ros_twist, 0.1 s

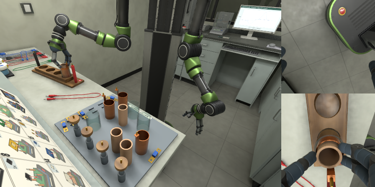R 303 -509 969, -2 1 -100, -100 8 2, 33, tips 0 -25 146, 12 24 147, -12 25 147. L 166 315 674, -11 -10 -99, -69 -71 15, 126, tips 0 75 145, 12 -74 147, -12 -74 147. Base. Camera 915 205 1337, -79 -26 -56, -35 93 6

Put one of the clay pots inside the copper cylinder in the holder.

right_twist: {linear: {x: 0.000, y: 0.000, z: 0.000}, angular: {x: 0.00, y: 0.00, z: 0.00}}
right_gripper: {position: 0.037}
right_thumb: {thumb_x: 0.000, thumb_y: -0.016, thumb_z: 0.001}
right_index: {index_x: 0.000, index_y: 0.017, index_z: -0.001}
right_middle: {middle_x: 0.000, middle_y: 0.018, middle_z: 0.000}
left_twist: {linear: {x: 0.000, y: 0.000, z: 0.000}, angular: {x: 0.00, y: 0.00, z: 0.00}}
left_gripper: {position: 0.126}
left_thumb: {thumb_x: 0.000, thumb_y: 0.000, thumb_z: 0.000}
left_index: {index_x: 0.000, index_y: 0.000, index_z: 0.000}
left_middle: {middle_x: 0.000, middle_y: 0.000, middle_z: 0.000}
cmd_vel: {linear: {x: 0.000, y: 0.000}, angular: {z: 0.00}}
